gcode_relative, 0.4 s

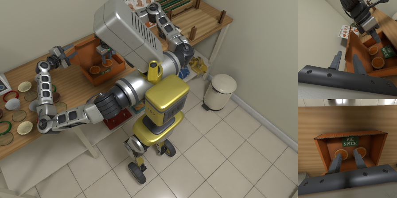R 469 -18 125, 10 7 -99, -15 99 6, 38. L 533 141 256, 36 -91 -20, -47 1 -88, 35. Base. Camera -356 372 1007, 40 -37 -84, -66 -75 2

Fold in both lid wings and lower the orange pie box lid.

T1 G91 G1 X7.5 Y-85.1 Z35.2 A9.6 B-9.2 C35.0 S37.7
T2 G91 G1 X6.7 Y32.9 Z18.5 A7.4 B-0.4 C-12.2 S37.8
